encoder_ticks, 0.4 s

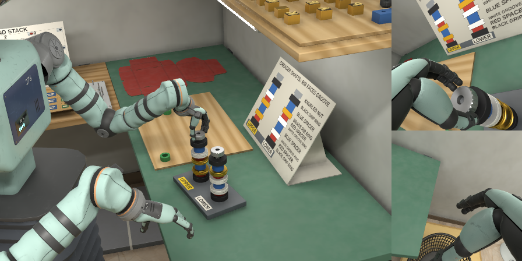R joints 21 52 -15 124 75 -90 78, 441 -222 1056, 0 35 -94, 100 0 0, 81, tips 13 -10 103, 18 89 104, 3 90 105. L joints 22 17 -7 109 49 -155 132, 447 313 986, 0 0 -100, -42 -91 0, 46, tips 13 -10 104, 19 -68 105, 6 -69 106. Torso joints 362. Base. Camera 643 -1045 1765, -13 86 -49, 99 12 -6
2284,2637,1878,3459,2902,1027,2932,81,13,-10,103,18,89,104,3,90,105,2295,2242,1965,3293,2604,280,3553,46,13,-10,104,19,-68,105,6,-69,106,362,0,0,2048

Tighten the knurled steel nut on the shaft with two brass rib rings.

2284,2637,1878,3458,2902,1028,2931,81,13,-10,103,18,89,104,3,90,105,2298,2241,1963,3289,2603,276,3552,42,13,-13,104,20,-65,105,6,-65,105,362,0,0,2048
